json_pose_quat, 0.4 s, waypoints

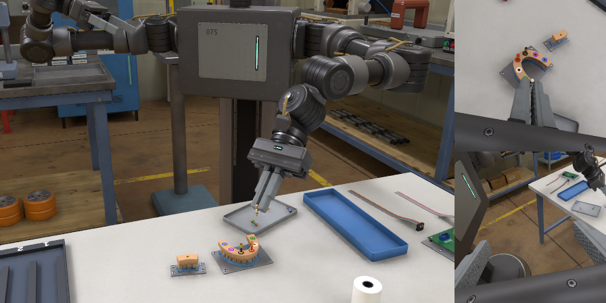R 379 -227 340, -8 90 -42, 99 13 10, 110. L 732 226 82, 67 -23 -71, -34 -94 -1, 5. Camera 1464 377 480, -89 -26 -37, -28 96 0
{"right": {"position": [0.379, -0.227, 0.340], "rotation": [0.375, -0.534, -0.652, -0.387], "gripper": 0.110}, "left": {"position": [0.732, 0.226, 0.082], "rotation": [0.060, 0.909, -0.163, 0.378], "gripper": 0.005}}

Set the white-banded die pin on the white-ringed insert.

{"right": {"position": [0.379, -0.226, 0.340]}, "left": {"position": [0.772, 0.231, 0.060], "rotation": [0.066, 0.913, -0.093, 0.393], "gripper": 0.004}}
